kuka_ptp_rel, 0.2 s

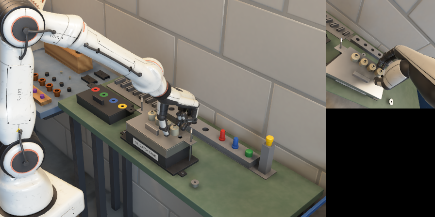R joints 25 2 128 23 18 -41, 553 -172 117, 1 -1 -100, 98 -22 1, 42, tips 21 35 176, 34 98 178, 9 98 178, -14 57 93, -31 55 85. Torso joints 505. Base. Camera -577 -896 1059, 69 47 -54, 57 -82 2

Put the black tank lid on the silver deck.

PTP_REL {A1 0.01, A2 -0.80, A3 -0.60, A4 -2.49, A5 1.46, A6 1.82}
GRIP(42.2)
SET_ring({ring_x -0.1, ring_y 1.1, ring_z 1.0})
